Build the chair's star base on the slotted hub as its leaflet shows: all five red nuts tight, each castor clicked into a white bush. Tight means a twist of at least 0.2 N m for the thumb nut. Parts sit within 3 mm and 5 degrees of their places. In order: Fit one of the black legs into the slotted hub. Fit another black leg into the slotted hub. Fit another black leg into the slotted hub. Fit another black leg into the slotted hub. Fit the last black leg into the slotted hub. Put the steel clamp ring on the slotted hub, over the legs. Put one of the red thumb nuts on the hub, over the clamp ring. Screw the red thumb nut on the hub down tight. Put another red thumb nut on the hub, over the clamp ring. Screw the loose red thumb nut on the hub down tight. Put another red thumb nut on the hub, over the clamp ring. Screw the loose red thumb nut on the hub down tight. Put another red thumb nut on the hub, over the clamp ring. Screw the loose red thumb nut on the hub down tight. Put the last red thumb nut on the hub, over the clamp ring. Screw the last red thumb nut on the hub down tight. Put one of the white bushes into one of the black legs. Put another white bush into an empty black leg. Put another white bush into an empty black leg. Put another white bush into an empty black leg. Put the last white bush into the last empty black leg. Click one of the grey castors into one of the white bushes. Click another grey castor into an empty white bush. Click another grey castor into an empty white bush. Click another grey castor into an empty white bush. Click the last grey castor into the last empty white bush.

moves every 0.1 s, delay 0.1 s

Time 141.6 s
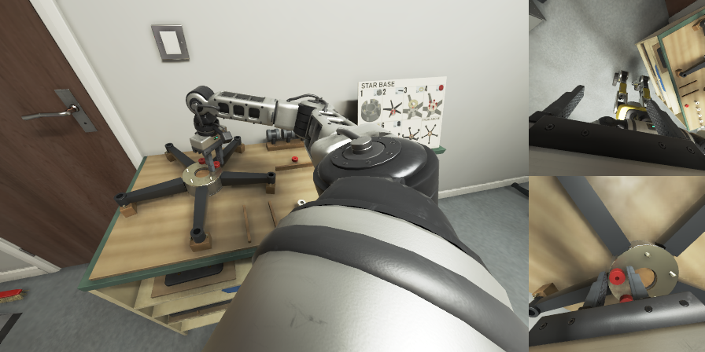C541 R464598367500600500453500412035e534549350 L419497209500600500550500587110e439476149 E440542

R500500499500504500465
R500500499500525500500
R501500499500547499500
R501499499500557499500
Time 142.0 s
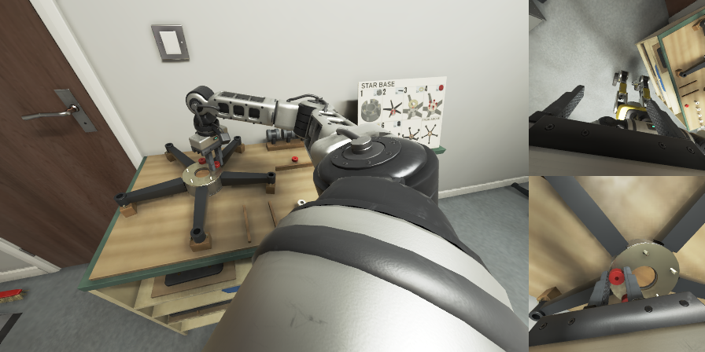C541 R464598366499600500439500421025e534549350 L419497209500600500550500587110e439476149 E440542

R501500499500559500500
R501500499500559500500
R500500499500559500500
R500500499500559500500
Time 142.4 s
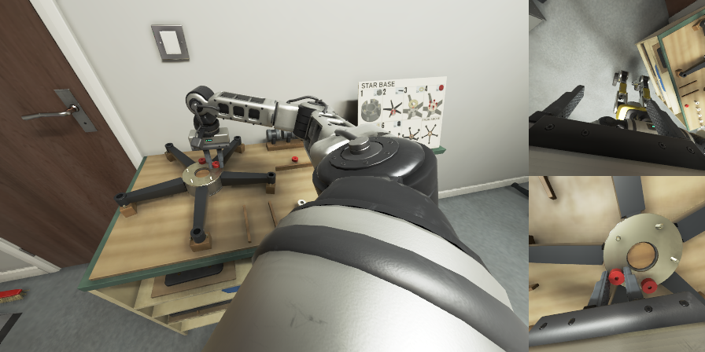C541 R464598366500600500400500507025e534550350 L419497209500600500550500587110e439476149 E440542

R500499499500559500500
R500499499500560500500
R500500499500560500500
R500500499500559500500
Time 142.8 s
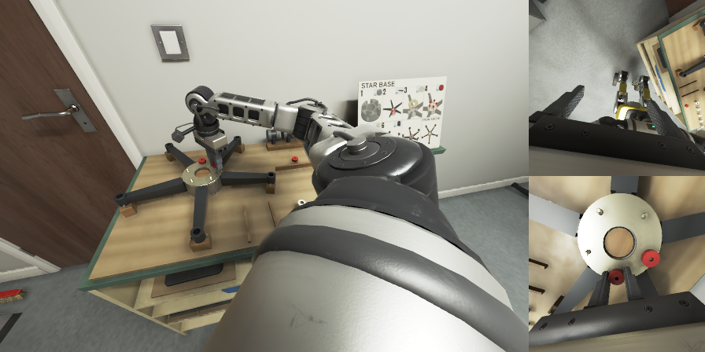C541 R464598366500600500435500576025e534551350 L419497209500600500550500587110e439476149 E440542

R500500499500559500500
R500499499500559500500
R500499499500559500500
R500499499500559500500
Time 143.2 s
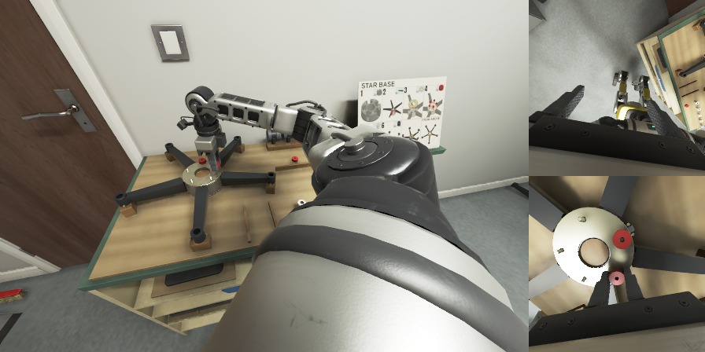C541 R464598366500600500529500596025e533553349 L419497209500600500550500587110e439477149 E440542

R500499499500559500500e501499500
R500500499500559500500
R500500499500559500500
R500499499500559500500
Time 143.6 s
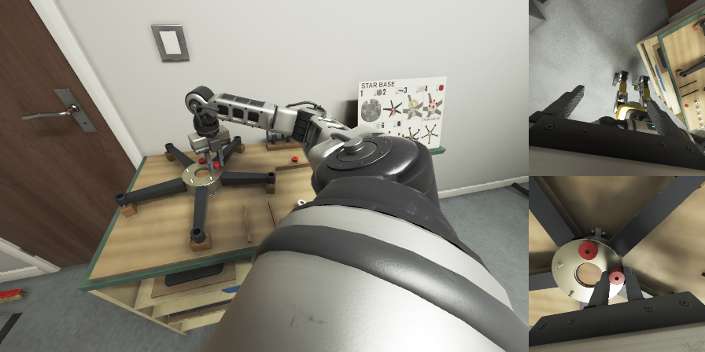C541 R464598366500600500593500537025e533553349 L419497209500600500550500587110e439476149 E440542

R500499499500560500500
R500499499500560500500
R500499499500559500500
R500500499500559500500
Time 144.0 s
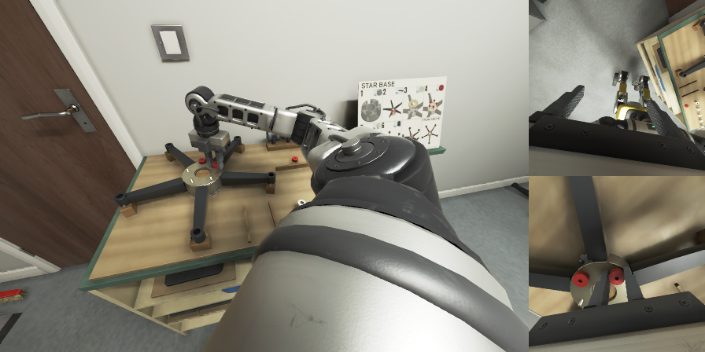C541 R464598366500600500592500460025e533554349 L419497209500600500550500587110e439477149 E440542

R501500499500555500500
R501499499500534500500
R501499499500508500510
R501499499500477500500
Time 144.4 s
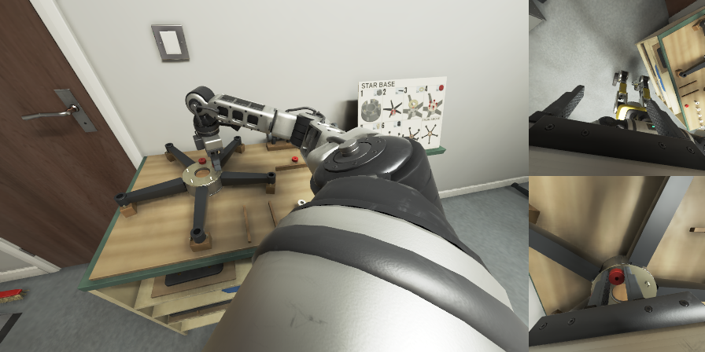C541 R464598366500600500541500409025e533556348 L419497209500600500550500587110e439477149 E440542

R501499500500453500500
R500500501500443500500
R499500500500441500500
R500499500500441500500
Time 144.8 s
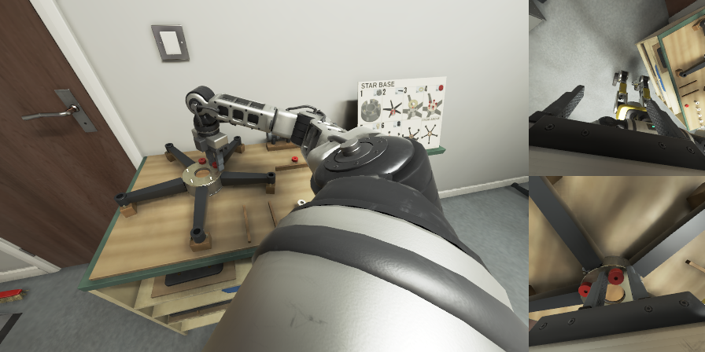C541 R464598366500600500584500446035e533555349 L419497209500600500550500587110e439477149 E440542

R500500500500441500500
R500500500500441500500
R500500500500441501500
R500500500500440501500
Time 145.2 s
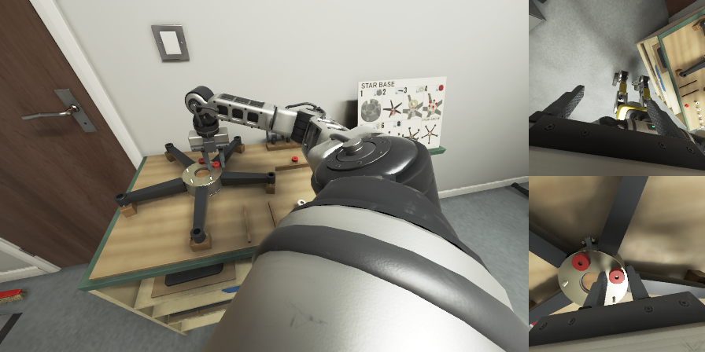C541 R464598366501600500595500532035e533553349 L419497209500600500550500587110e439477149 E440542

R500500500500441500500
R500500500500441500500
R500500500500441500500
R500500500500441500500
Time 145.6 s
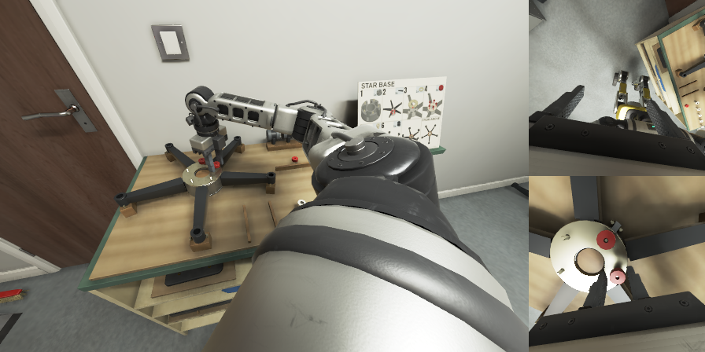C541 R464598366500600500534500594035e533552349 L419497209500600500550500587110e439477149 E440542

R500500500500441500500
R500500500500441500500
R500500500500441500500
R500500500500441500500
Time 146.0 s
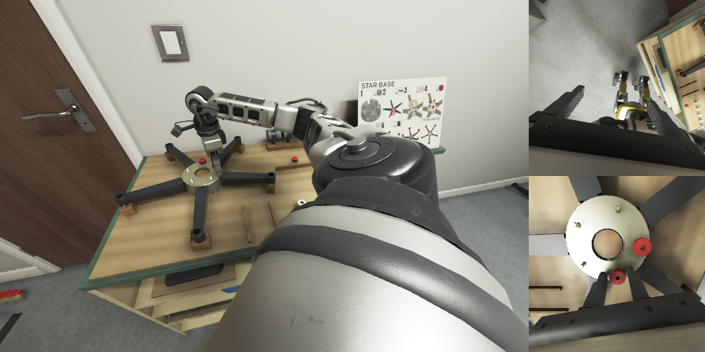C541 R464598366500600500439500579035e534550350 L419497209500600500550500587110e439477149 E440542

R500500500500441500500
R500500500500441500500
R500500500500441500500
R500499500500441500500
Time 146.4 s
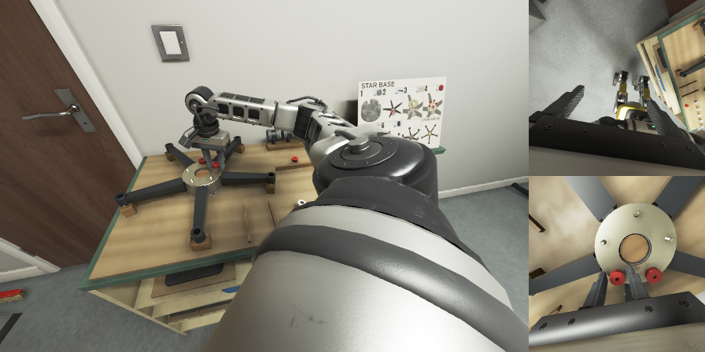C541 R464598366500600500400500502035e534549350 L419497209500600500550500587110e439477149 E440542

R500500500500441500500
R500500500500441500500
R500500501500445500500
R500500501500465500500
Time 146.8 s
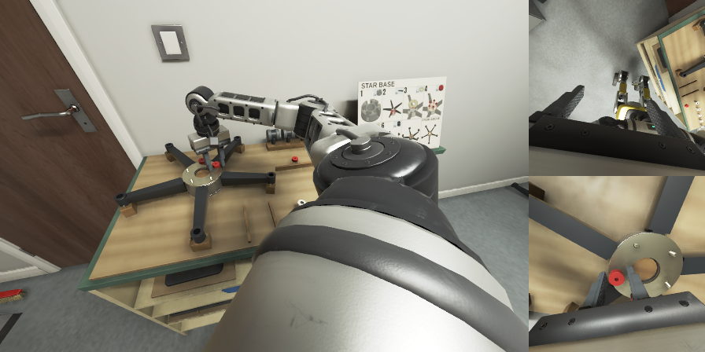C541 R464598366500600500435500424035e534548350 L419497209500600500550500587110e439477149 E440542

R500500500
hold
hold
R500500500500525500465
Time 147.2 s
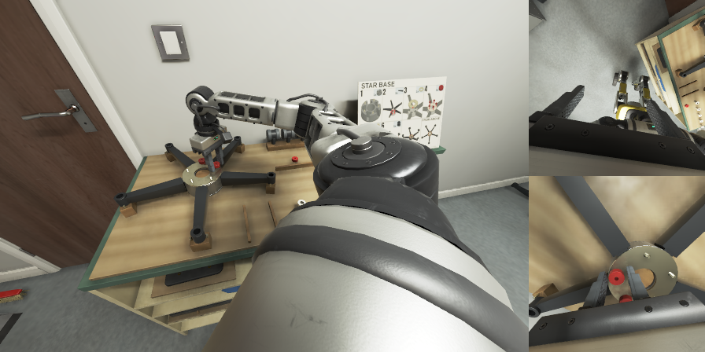C541 R464598366500600500452500412035e534548350 L419497209500600500550500587110e439477149 E440542

R500500500500549500500
R500500499500558500500
R500500499500559500500
R500500500500559500500
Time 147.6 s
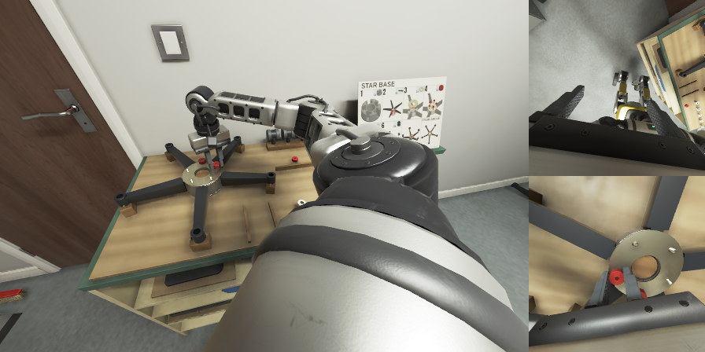C541 R464597366500600500407500463023e534549350 L419497209500600500550500587110e439477149 E440542

R500500500500559500500
R500500500500559500500
R500500500500559500500
R501500500500559500500
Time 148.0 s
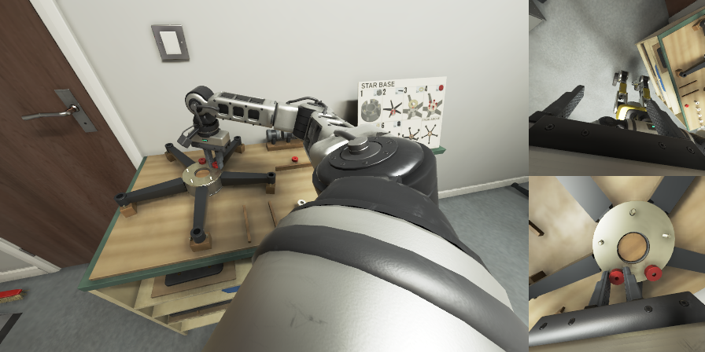C541 R464598366500600500408500540023e534550350 L419497209500600500550500587110e439477149 E440542

R501500499500559500500
R501500499500560500500
R501500499500559500500
R501500499500559500500
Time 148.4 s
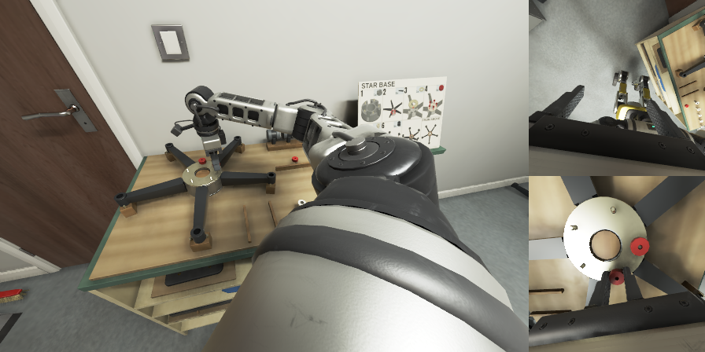C541 R464598366500600500474500597023e533551349 L419497209500600500550500587110e439477149 E440542

R501500499500559500500
R501500499500559500500
R501500499500559500500
R501500499500559500500e502500500
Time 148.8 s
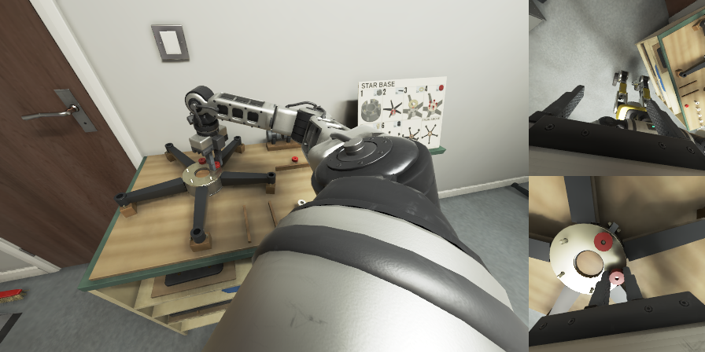C541 R464598366500600500567500574023e533553349 L419497209500600500550500587110e439477149 E440542

R501500499500559500500
R501500499500559500500
R501500499500559500500
R500500498500559500500
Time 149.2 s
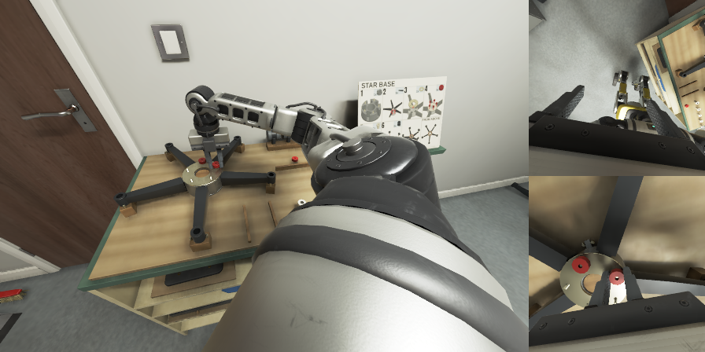C541 R464597366500600500600500494023e533554349 L419497209500600500550500587110e439476149 E440542

R500500498500559500500
R500500499500559500500
R500500499500555500500
R500500499500534500500
